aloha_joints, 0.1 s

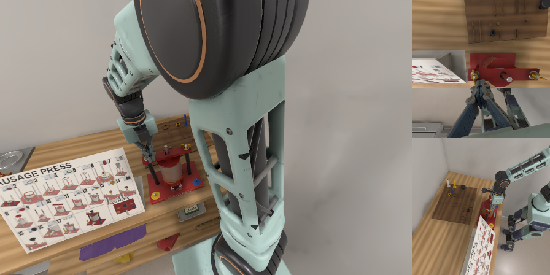R joints -29 11 -5 112 1 56 9, 414 170 247, 2 0 -100, 25 -97 0, 0. Torso joints 430. Base. Camera -4 105 709, 67 -25 -70, -36 -93 0
[-0.498, 0.199, -0.086, 1.954, 0.015, 0.973, 0.149, 0.00, 0.430, 0.000, 0.000, 0.000]

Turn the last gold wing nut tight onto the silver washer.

[-0.539, 0.219, -0.062, 1.929, 0.009, 0.984, 0.214, 0.00, 0.430, 0.000, 0.000, -0.001]
